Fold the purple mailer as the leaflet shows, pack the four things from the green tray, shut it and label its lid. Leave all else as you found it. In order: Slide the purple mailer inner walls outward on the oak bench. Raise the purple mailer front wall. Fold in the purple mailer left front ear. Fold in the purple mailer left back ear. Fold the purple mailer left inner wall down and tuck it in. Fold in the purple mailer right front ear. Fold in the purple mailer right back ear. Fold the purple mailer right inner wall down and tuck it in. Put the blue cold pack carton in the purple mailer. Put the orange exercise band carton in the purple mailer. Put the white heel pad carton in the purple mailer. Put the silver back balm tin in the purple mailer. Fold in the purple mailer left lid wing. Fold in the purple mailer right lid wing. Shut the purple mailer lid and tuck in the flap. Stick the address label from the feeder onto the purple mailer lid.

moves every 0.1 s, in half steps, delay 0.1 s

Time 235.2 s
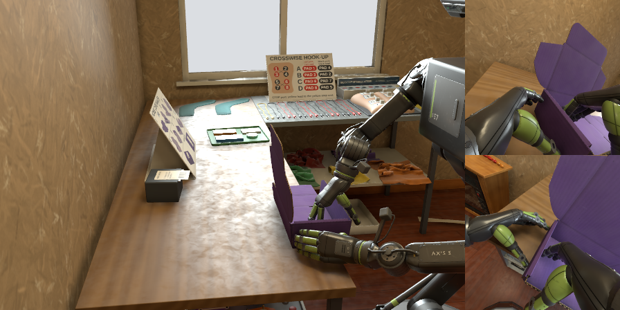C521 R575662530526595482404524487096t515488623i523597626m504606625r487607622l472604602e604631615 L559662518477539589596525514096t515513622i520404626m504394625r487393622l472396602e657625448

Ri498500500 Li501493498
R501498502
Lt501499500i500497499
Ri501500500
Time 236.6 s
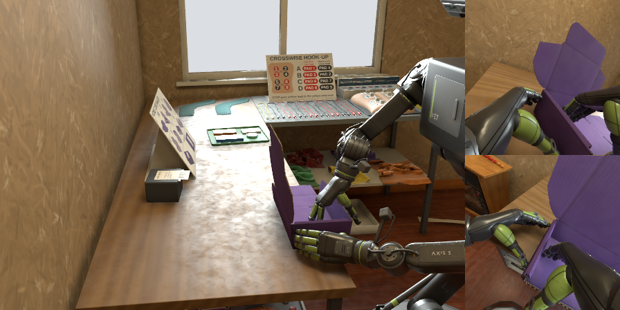C521 R576662531526595482404524487096t515488623i521597626m504606625r487607622l472604602e604631615 L559662518477539589596525514096t515516621i521394624m504394625r487393622l472396602e657625448

Ri501499500
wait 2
Ri500499501
hold
Ri500498501
hold
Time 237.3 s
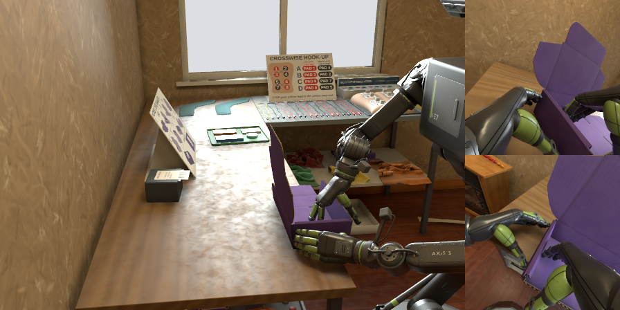C521 R576662531526595482404524487096t515488623i521596627m504606625r487607622l472604602e604631615 L559662518477539589596525514096t515517620i521394624m504394625r487393622l472396602e657625448

Ri501500500 Li501500500
Ri501501499
Ri501502499
Ri501503499
Ri500500501 Lt500499500
Li500501500
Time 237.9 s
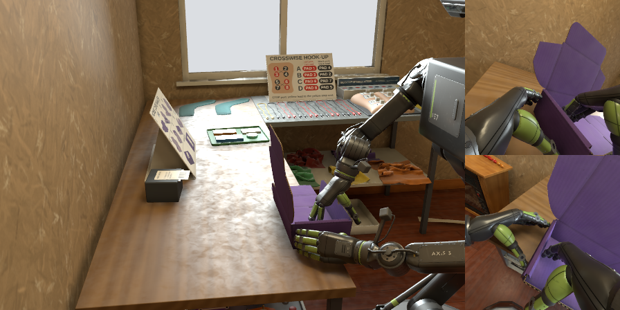C521 R576662531526595482404524487096t515488623i521596626m504606625r487607622l472604602e604631615 L559662518477539589596525514096t515517620i521394624m504394625r487393622l472396602e657625448

Ri500501500 L503496501499500503500i500502500
Ri501502499 L505490503494498513500i500503501
Ri501504498 L507484502489494525500t500498502i500501501
Ri501507498 L511482501487494532500i500502501
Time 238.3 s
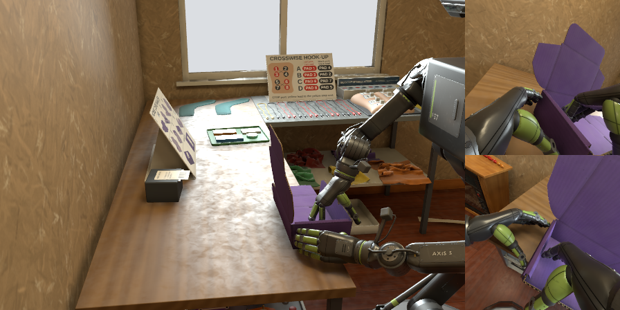C521 R575662531526595482404524487096t515488623i520596627m504606625r487607622l472604602e604631615 L559661518475540588595528514096t515516620i521396624m504394625r487393622l472396602e658626449

Ri501509497 L511482503486496534500t500497502i500499500
Ri501510497 L509482503484498535500t501496501
Ri501510496 L511484507483500533500i500498499
Ri501509497 L506486513482508523500
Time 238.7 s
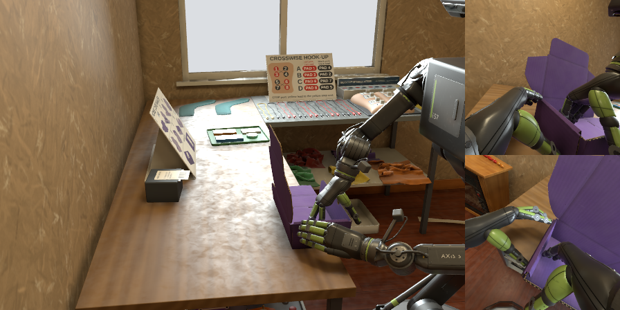C521 R576662531526595482404524487096t515488623i521600626m504606625r487607622l472604602e604631615 L561658518463542583585552512096t514513623i521395625m504394625r487393622l472396602e666633454

Ri501507497 L503490516480514511500
Ri501506497 L499494511486510502500
Lt502500501
hold
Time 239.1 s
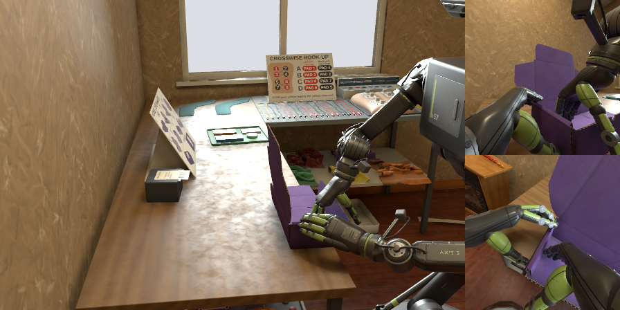C521 R575662531526595482404524487096t515488623i521606624m504606625r487607622l472604602e604631615 L561656520463548579579561499096t514511623i521399626m504394625r487393622l472396602e664632452

hold
hold
hold
L503498503t502501500
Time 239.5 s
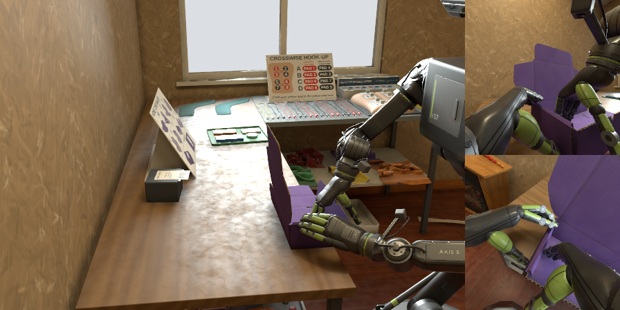C521 R576662531526595482404524487096t515488623i521606624m504606625r487607622l472604602e604631615 L561656520464549579579561499096t515511623i521399626m504394625r487393622l472396602e664631452

Ri502504498 L506496504
hold
hold
Ri501505498
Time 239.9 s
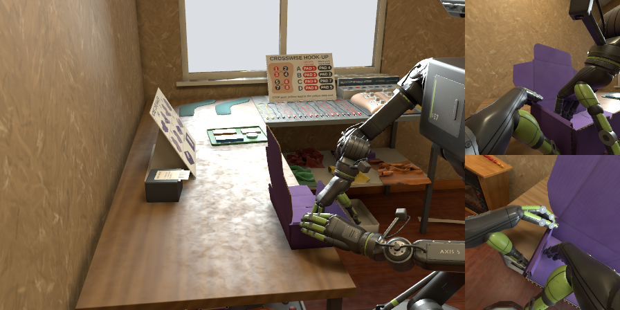C521 R576662531526595482404524487096t515488623i521605624m504606625r487607622l472604602e604631615 L562656520464549579579561499096t515512623i521399626m504394625r487393622l472396602e664631452

hold
Ri501505498 Lm500488497
Lm500487497
Lt501500500m500489497
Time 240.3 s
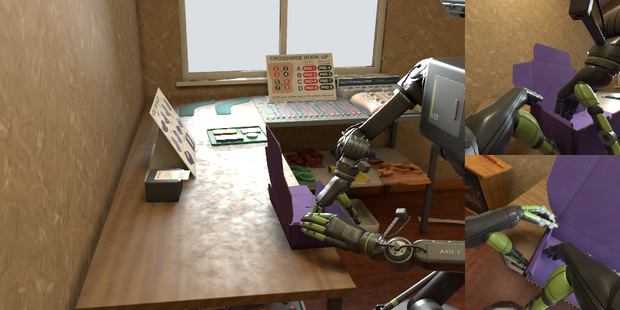C521 R576662531526595482404524487096t515488623i522607624m504606625r487607622l472604602e604631615 L562656520464549579579561499096t515512623i521399626m504390625r487393622l472396602e664631452

Lm500493499
Ri500503499
hold
Ri500502499
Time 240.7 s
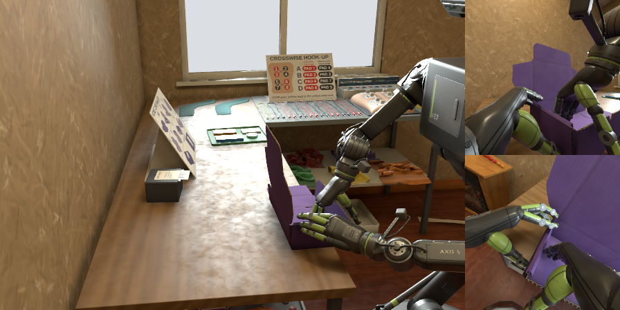C521 R576662531526595482404524487096t515488623i521607624m504606625r487607622l472604602e604631615 L562656520464549579579561499096t515513623i521399626m504377622r487393622l472396602e664631452

hold
Ri501500500
Ri501499501
hold
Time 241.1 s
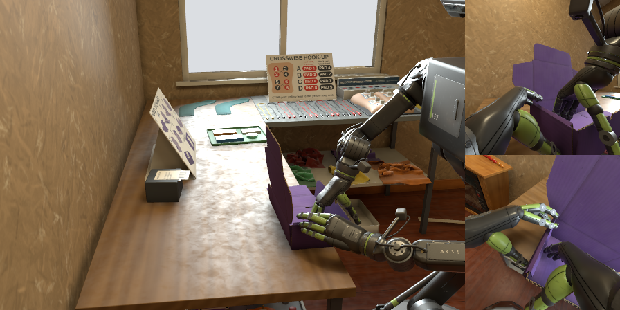C521 R576662531526595482404524487096t515488623i521609623m504606625r487607622l472604602e604631615 L562656520464549579579561499096t515513623i521399626m504377622r487393622l472396602e664631452

Ri501498501
hold
R502498499
R503500497i501499500 L501498502499500498500
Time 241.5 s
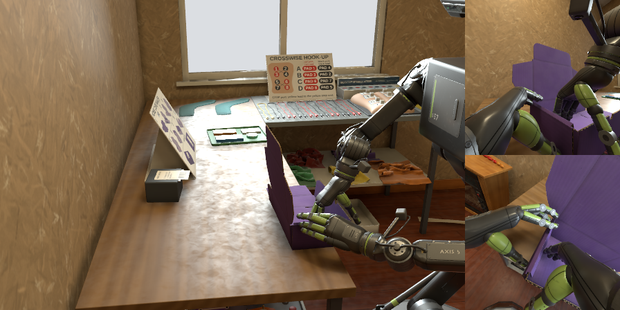C521 R575662531526595482404524487096t515488623i521607624m504606625r487607622l472604602e604631615 L562656520464549579579561499096t515513623i521399626m504377622r487393622l472396602e664631452

R504500492 L500500500501498496500
R503500491 L500500500501498496500
R503500491 L501500502501498496500
R502500493 L499498503501498496500
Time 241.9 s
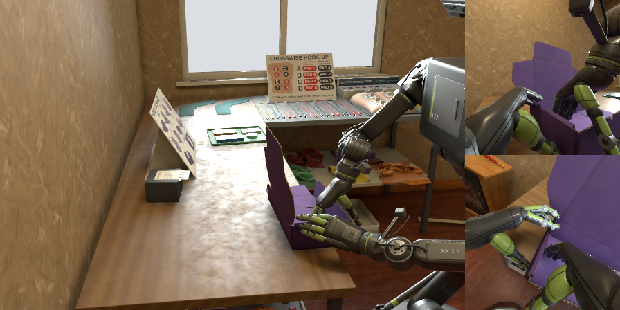C521 R576663529526595482404524487096t515488623i521606624m504606625r487607622l472604602e604631614 L562656520464549579581559500096t516513623i521399626m504377622r487393622l472396602e664631451

R503500495 L499500503501498496500
R503500497i501499500 L499500503502500493500
L499502503501500491500
Ri501497501 L497504503501500489500
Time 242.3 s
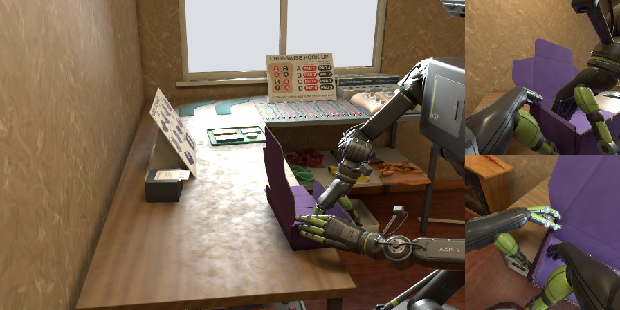C521 R576663528526595482404524487096t515488623i521606623m504606625r487607622l472604602e605631613 L561656519466550580584555501096t515513623i521399626m504377622r488392622l472396602e663629450

Ri501494502 L497504503501500489500r499502501
Ri501492503 L497502503501500489500r500503501
Ri501492503 L499502503501500491500
L499502503501500491500t501498501
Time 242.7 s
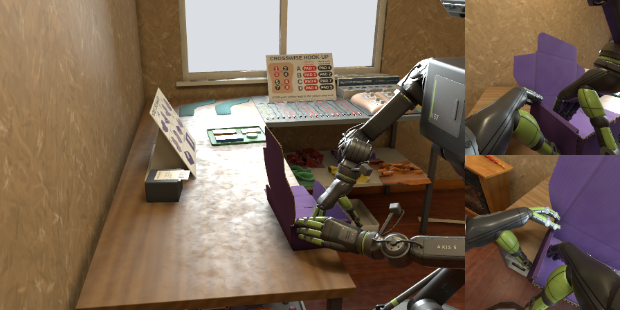C521 R576663528526595482404524487096t515488623i521602625m504606625r487607622l472604602e605631613 L560657519470552580587549501096t516514622i521399626m504377622r487393622l472396602e661627448

Ri501495501 L499504504501500491500m499500500r500501500
L499504504500500494500
Ri501498500
Ri501499500 Li499500500
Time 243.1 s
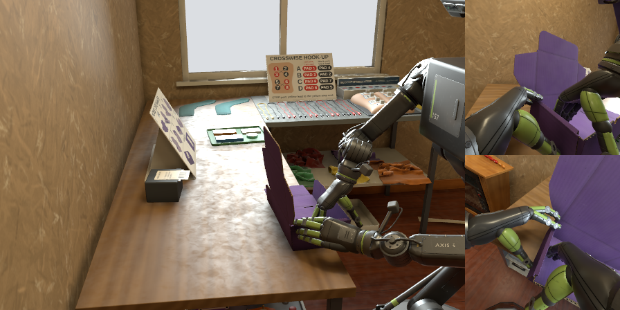C521 R576663528526595482404524487096t515488623i520598626m504606625r487607622l472604602e605631613 L560657519471552580589546502096t515513623i522398625m505375621r487393622l472396602e659625447

Lm497503501
Ri501498501 Lm496504502
Lm495505502
Lm495506503
Ri502499500 L501506504m495507503
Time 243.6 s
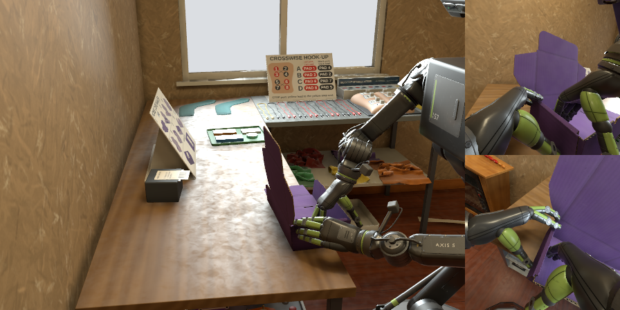C521 R576663528526595482404524487096t515488623i520598626m504606625r487607622l472604602e605631613 L560657519471552580589546502096t515513623i522399626m504376622r487393622l472396602e659625447

Ri502500500 L503510503
L503514503
Ri501500500 L503518503
Ri501500500 L503520503
Ri501501500 L504522505m499502501
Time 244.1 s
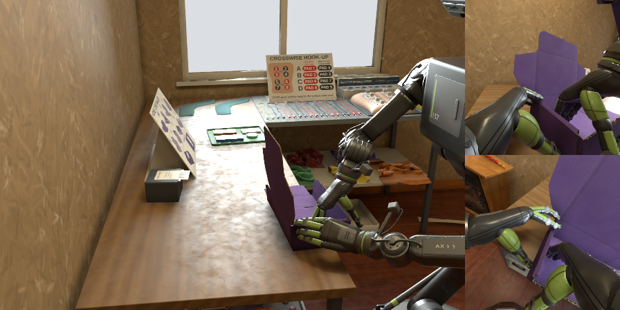C521 R576663528526595482404524487096t515488623i521598626m504606625r487607622l472604602e605631613 L560658519471552580588547502096t516513623i522398626m504375621r487393622l472396602e659626448

L503522503m498503501
R498498501 L501520504i498502500m497506502
Ri501501499 Lm494510504
Lm492514505
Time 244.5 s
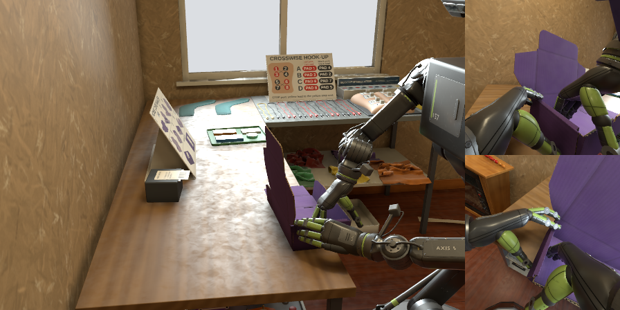C521 R576663528526595482404524487096t515488623i521599626m504606625r487607622l472604602e605631613 L561659519471551581588548502096t516513623i524396625m507373620r487393622l472396602e660627449

Ri501502499 Lt500499500m490516506r500499500
hold
Ri501501500
Ri501500500 L503520503499500490500i498505501m499502501
Ri500499500 Lm499503502
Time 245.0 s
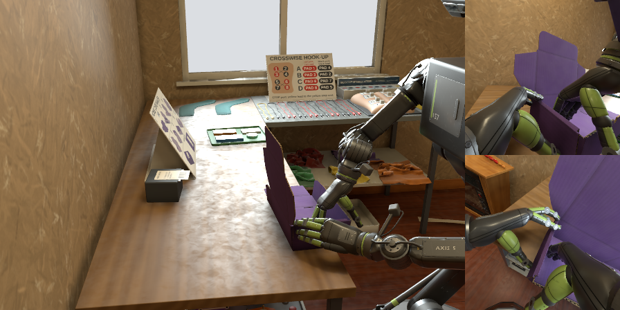C521 R576663528526595482404524487096t515488623i521600625m504606625r487607622l472604602e605631613 L560658520470551580587548502096t515513622i523398626m504375621r487393622l472396602e660627449

R496498499 Lm498505503
R491498499i500498501 Li497504501m496508504r500501500
R489498499 Li496504501m493511505
R489498499i501499501 Lm492513506
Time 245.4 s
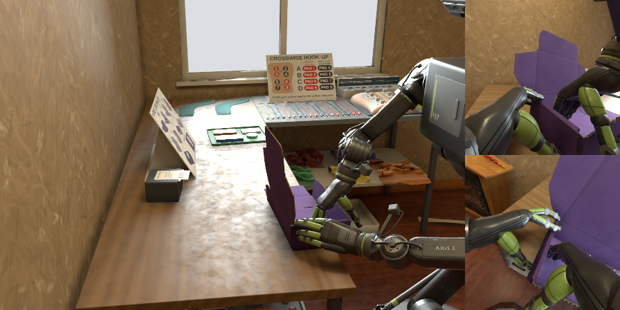C521 R575663527526595482404524487096t515488623i520597626m504606625r487607622l472604602e604631612 L560658519470551581588548502096t515513622i524398626m506374621r487393622l472396602e660627449

R489498499
R489498497
R491498499i502502499
R494498500i502504499
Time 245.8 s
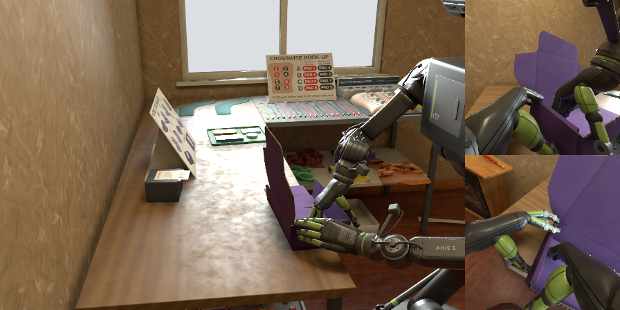C521 R573663527526595482404524487096t515487623i520595627m504606625r487607622l472604602e604630612 L560658520470551581588548502096t515513622i523399626m505374622r487394622l472396602e660627449

Ri502505498
Ri502505499
hold
hold
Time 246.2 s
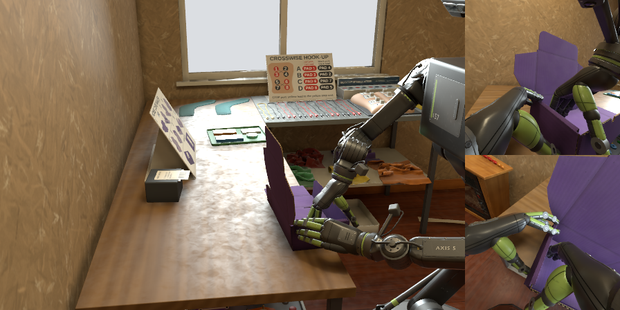C521 R573662527526595482404524487096t515487623i520598626m504606625r487607622l472604602e604630611 L560658520470551581588548502096t515513622i523399626m505375622r487394622l472396602e660627449

hold
Rt501501500
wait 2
Rt500501500
hold
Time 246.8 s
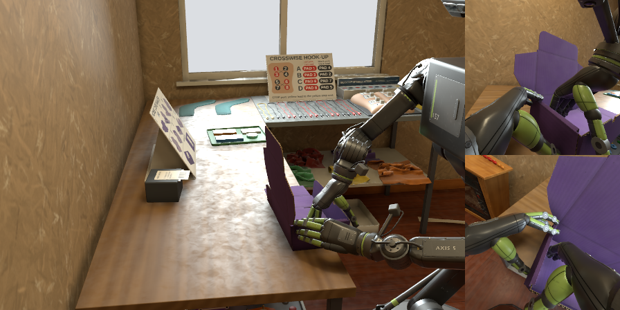C521 R573662527526595482404524487096t516488623i520598626m504606625r487607622l472604602e604630611 L560658520470551581588548502096t515513622i523399626m505375622r487394622l472396602e660627449

hold
Rt500501500
Rt500502500
Rt500503501
hold
Rt500503501i502502500
Rt500502500
hold
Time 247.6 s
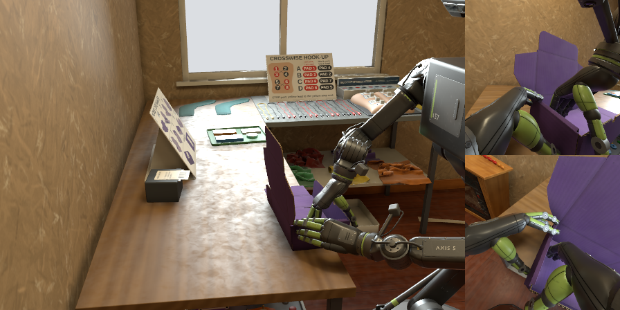C521 R573662527526595482404524487096t516491623i521599626m504606625r487607622l472604602e604630611 L560658520470551581588548502096t515513622i523399626m505374622r487394622l472396602e660627449

Ri503502499
Ri503503499
Ri503504498
Rt499500500
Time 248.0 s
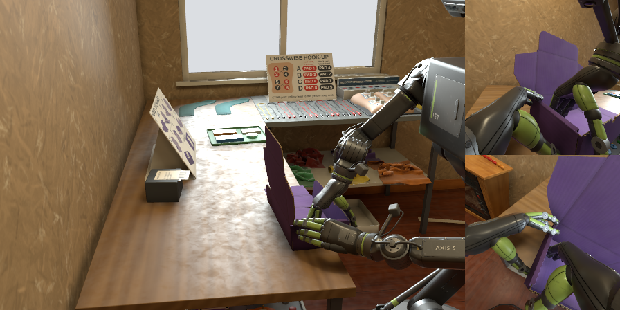C521 R573662527526595482404524487096t516492623i521599626m504606625r487607622l472604602e603630611 L560658519470551581588548502096t515513622i523399626m505374622r487394622l472396602e660627449

Ri502503499
hold
Ri502501500
Ri501500500
R499500498t500501500i501499501
R499502496i501498501
R500502494
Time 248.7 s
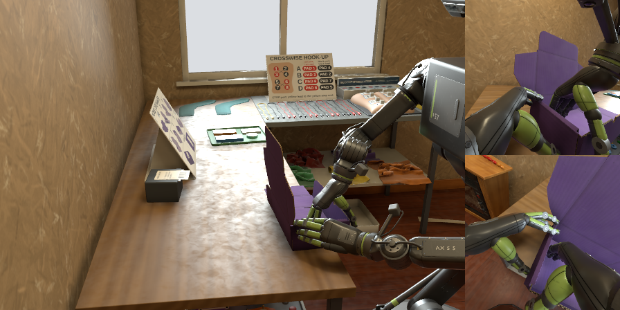C521 R573662527526595482404524487096t515491623i521599626m504606625r487607622l472604602e603630611 L560658519470551581588548502096t515513622i523399626m505374622r487394622l472396602e660627449

R502504493
R503504491
R503504491i503499500
R503504491i504499500 Li497505501m499503500
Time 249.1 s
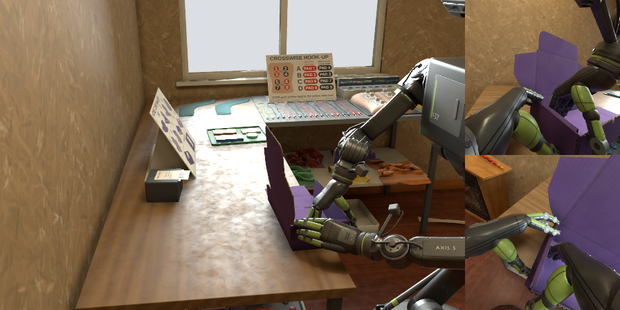C521 R573663526525595482403523488095t515492623i519598626m504606625r487607622l472604602e604630610 L560658519470551580588548502096t514513622i523399626m505374622r487394622l472396602e660627449

Ri505499501 Lm498503500
Ri505499501
Lm496507502
Rt501501500i506500500 Lm495510503
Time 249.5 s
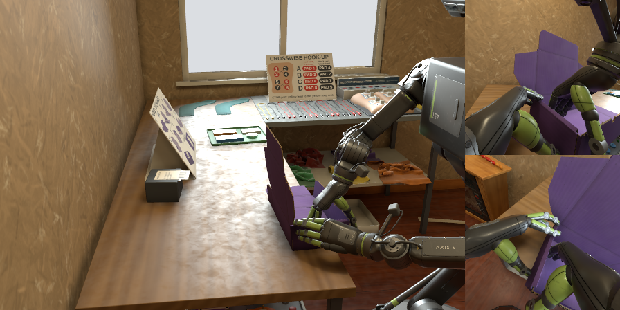C521 R572663526525595482403523489095t515492623i518597626m504606625r487607622l472604602e604630610 L560658519471552581588548502096t514513622i523398626m506374620r487393622l472396602e659626448

Lm494513505
Ri507501500
Ri507500501
R504504492 Li497508502m499502502
Rt501500501i508501500 L506524504m499503503
Ri508502499 L504528505m498505504
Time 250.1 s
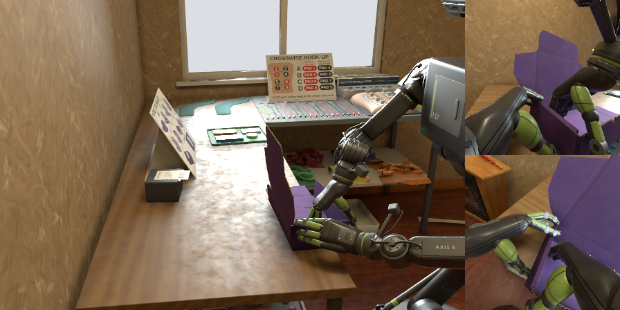C521 R572663526525595482403523489094t516492623i519597627m504606625r487607622l472604602e604630610 L560658519471552580588548502096t514514622i523399626m505375620r486394622l472396602e659626448

R505506490i508504499 L503530503m495509505
Ri508506498 L503530503m493513506
R504504488i508507498 L504532505m491517506
Ri508508497 L504536505m490517506
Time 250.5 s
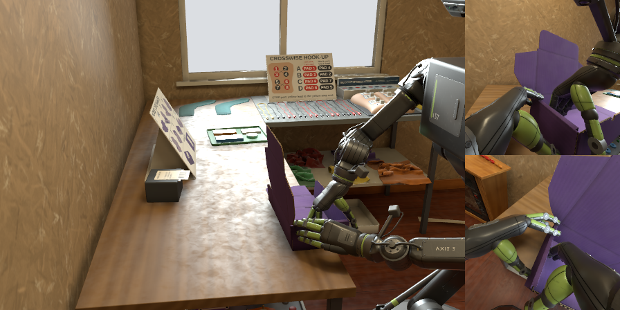C521 R573663526525595482403523489096t516491623i520598627m504606625r487607622l472604602e604630609 L560659519470551581588548502096t514513622i524398626m507373621r487393622l472396602e660627449

Rt500501500i509509497 L504540505
R502504487i509510496 L504542505
Rt499501500i509511496 Lm497506501
Ri510512495 Lm496507502
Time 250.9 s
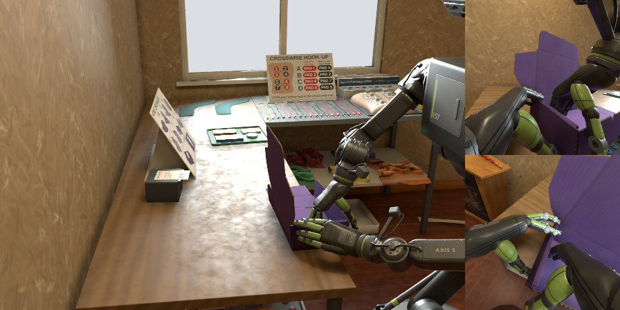C521 R573663525525595483403523490096t516491623i520599626m504606625r487607622l472604602e604630609 L560659519469551581587550501096t514514622i524398625m506373621r487393622l472396602e660628450

Ri510513495 Lm494510504
Ri510514495 Lm491517506
Rt499499500i511514494 Lm490517507
Rt500497500i511513494 Lm490517506
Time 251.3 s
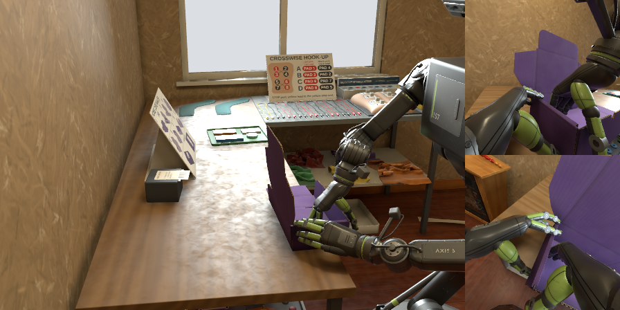C521 R573663525525595483403523490096t516492623i520602625m504606625r487607622l472604602e604630609 L560660519470551581587550501096t514514622i526396625m507371619r487393621l472396602e660628450

Rt500496500
R499502490i511511495
R498502492
R497502497t500501500
R496502499
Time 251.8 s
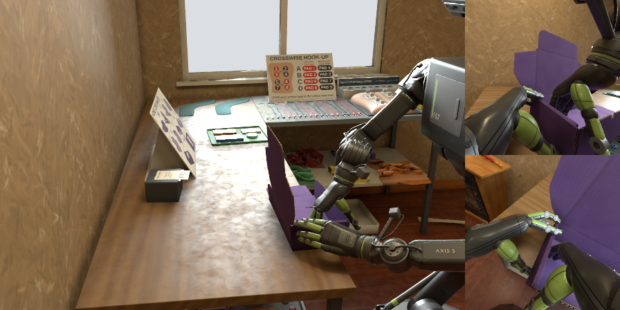C521 R573664526525595483403524490096t515486622i521607624m504606625r487607622l472604602e604630609 L560660519469551581587550501096t514514622i525396625m507372619r486393622l472396602e660628450

R496500499t499502500
R496500499i509507497
R496500501i507506497
R497500503
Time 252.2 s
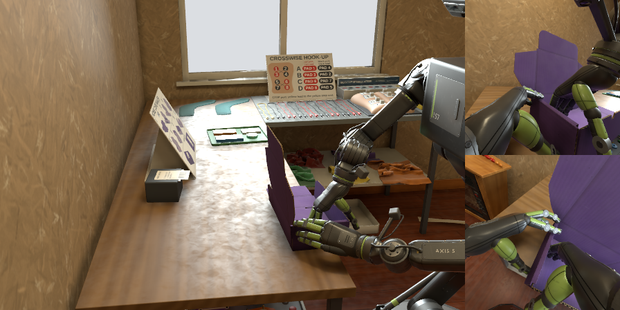C521 R573664526526595483404524489096t515488623i524610623m504606625r487607622l472604602e604630610 L560660519470551581586550501096t514514622i526396625m507372619r486393622l472396602e660628450

R497500503i505503499
Ri504502499
Ri503500500
Ri502499500
